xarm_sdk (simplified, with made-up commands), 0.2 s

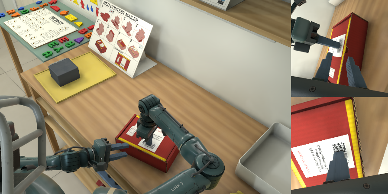R 497 -241 87, 1 0 -100, -94 35 -1, 0. L 422 -160 116, 58 -74 -33, -36 13 -93, 30. Base. Camera -193 -343 997, 71 12 -69, 17 -99 0
right.set_servo_cartesian([497.4, -241.4, 86.9, -179.6, -0.1, -110.3])
right.set_gripper_position(0)
left.set_servo_cartesian([421.5, -159.7, 115.7, -109.6, -10.8, -138.0])
left.set_gripper_position(233)
base.move(0.0, 0.0, 0.0)

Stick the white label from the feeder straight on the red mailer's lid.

right.set_servo_cartesian([496.8, -240.5, 79.7, -179.6, 0.0, -110.2])
right.set_gripper_position(2)
left.set_servo_cartesian([421.1, -159.8, 115.5, -109.7, -10.8, -137.9])
base.move(0.0, -0.2, 0.0)
